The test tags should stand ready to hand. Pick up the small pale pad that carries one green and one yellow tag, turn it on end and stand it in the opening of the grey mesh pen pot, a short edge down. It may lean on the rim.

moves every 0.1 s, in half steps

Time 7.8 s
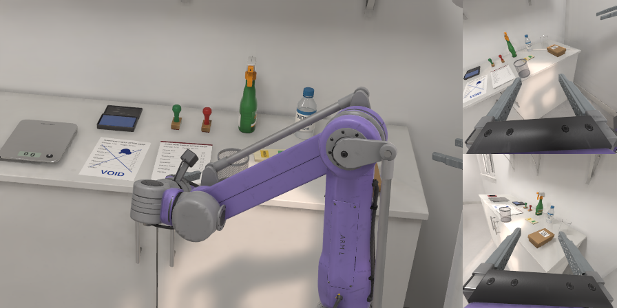C530 R637717638434518573573494568080e652650511 L505721595549533581584508446080e558650520

L500500500500500500460
L504502509500500504460
L509504523502502513460
L520506546505504524460
L530508572508506536460
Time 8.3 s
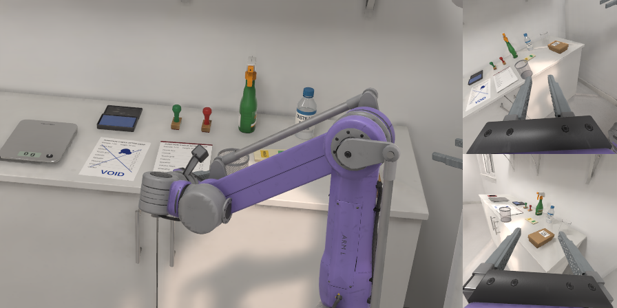C530 R636717637434519573573494568080e652650511 L508722602546537581581520445027e561650519

L535512587508508545466
L538512593508510549500
L539512595508512549500
L538512597507512548500
L538512597507514548500
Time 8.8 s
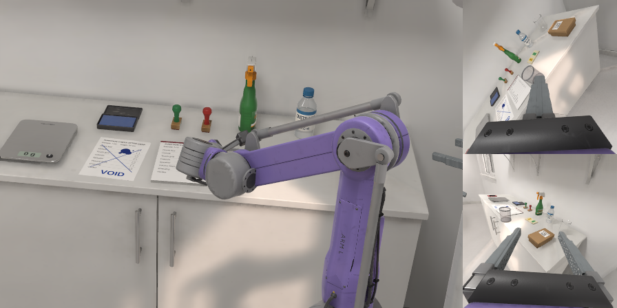C530 R637717637434519573574494568080e652650511 L519725628536550579557556440000e565650517

L539514596507516548500
L539514596505516547500
L538514597505516547500
L538514597504518545500
L539516596504520545500
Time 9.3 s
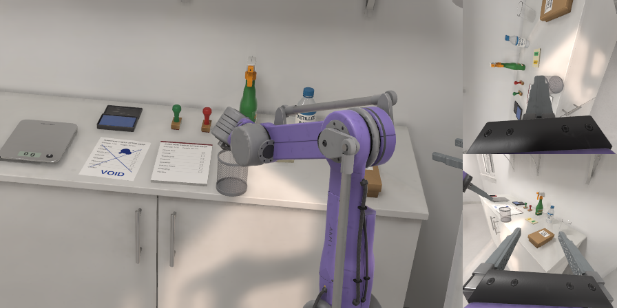C530 R637717637434519573574494568080e652650511 L529729655525560576517575436000e561651523

L539516596504522545500
L538516597504524545500
L537518595501524544500
L537522595501524544500
L536522594502526546500
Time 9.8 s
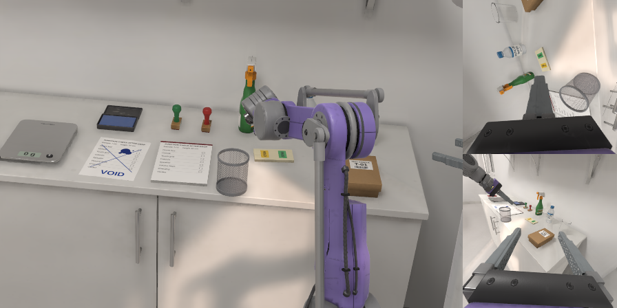C530 R637717638434519573574494568080e652650511 L540735681515567573470573439000e557657540

L538522593502528546500
L537526591499530545500
L534528590500530547500
L532532589498532547500
L531534587498536547500
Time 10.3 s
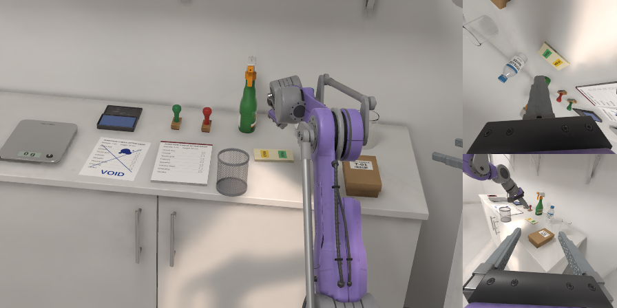C530 R637717637434519573574494568080e652650511 L549742706506572569426549454000e558670561

L529538584499538549500
L526542578498538552500
L522546569498538552500
L518550560498538547500
L511548546498530537500
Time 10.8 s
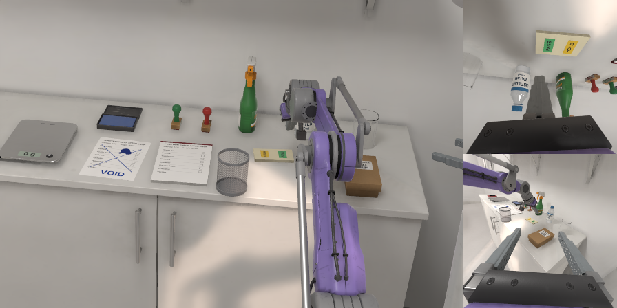C530 R637717638434519573573494568080e652650511 L556755725496574567401508486000e561692579

L507542532500518522500
L503532521501508511500
L501522511
L500514504
L501508502500500500500
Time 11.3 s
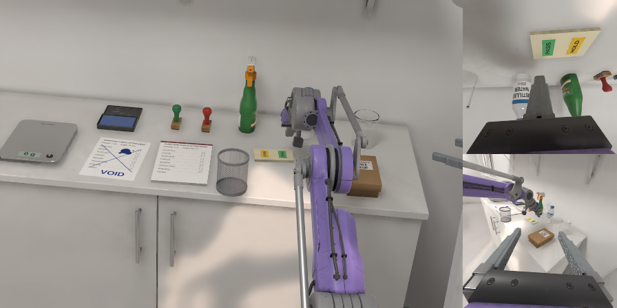C530 R637717638434519573573494568080e652650511 L556762729495574567400500492000e562703584

hold
hold
L500500500
L499508503
L498516505
L497526508
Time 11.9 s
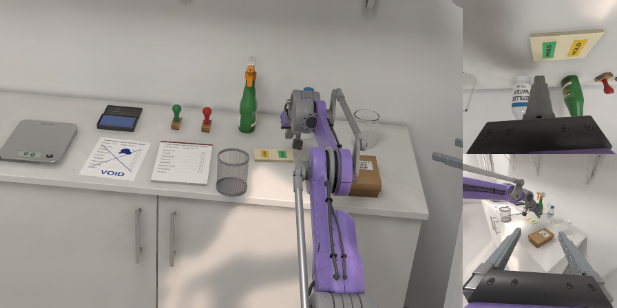C530 R637717637434518573573494568080e652650511 L556764730495574567400500492000e562704585

L497534508
L499538507
L500536504
L503522488
L504508471
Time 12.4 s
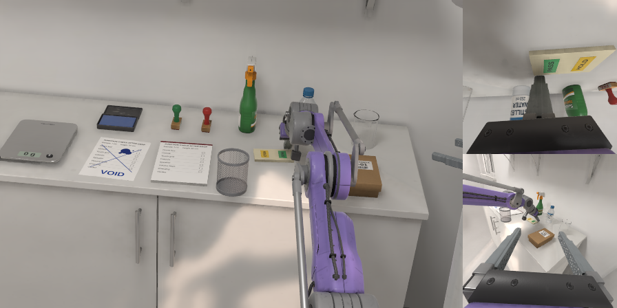C530 R636717638434519573573494568080e652650511 L556772730495574567400500492000e562708586

L506500462
L508500461
L506500462
L504500463
L502500462
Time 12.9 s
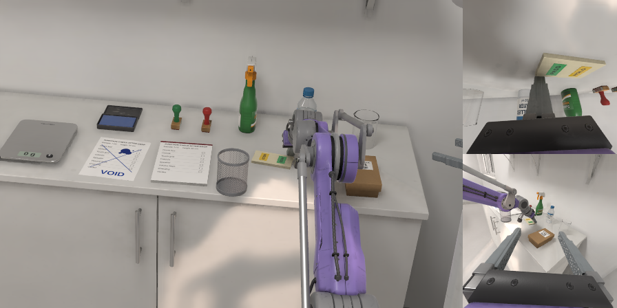C530 R637717638434518573573494568080e652650511 L557772719495574567400500492000e562693580

L500500462
L498500463
L495500462
L493500461
L489500463
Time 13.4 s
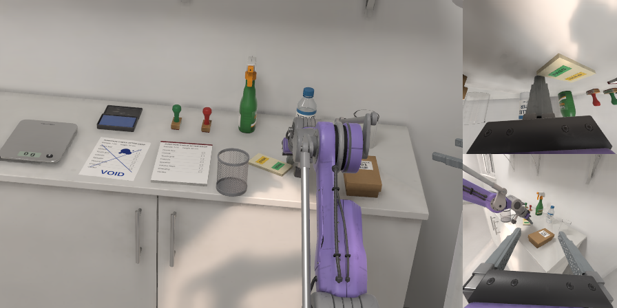C530 R637717638434518573573494568080e652650511 L557772709495574567400500492000e562684574

L488500466
L486500467
L485496469
L487492473
L493480486
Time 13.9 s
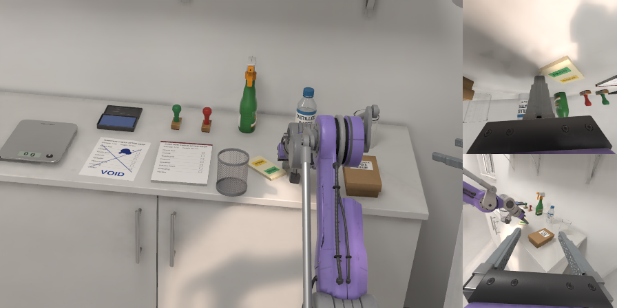C530 R637717637434518573573494568080e652650511 L553771700495574567400500492000e561677568

L501470497
L504472503
L504480503
L501488502
hold
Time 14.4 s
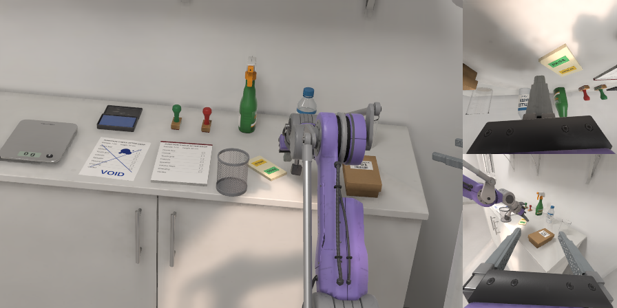C530 R637717637434518573573494568080e652650511 L553765701495574567400500492000e561675566

hold
hold
L499498494500492500540
L498492481500480500540
L497486466500464500540
L495484453501452502540
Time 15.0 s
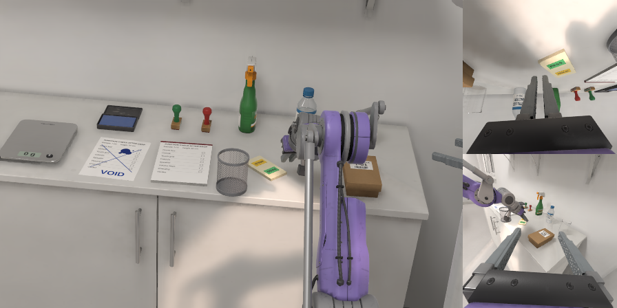C530 R636717638434518573573494568080e652650511 L553764697485574565403500477018e563672563

L495486453501448502540
L493490461501448502540
L492496475501456502534
L493502486502468499500
L495504494500480500500
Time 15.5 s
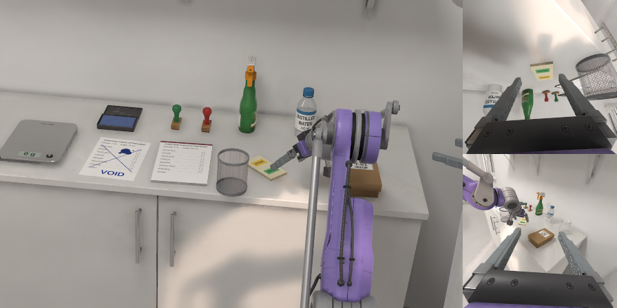C530 R637717638434518573573494568080e652650511 L551762688459573554420500440080e568671562

L496506497500488500500
L497506499500494500500
hold
hold
hold
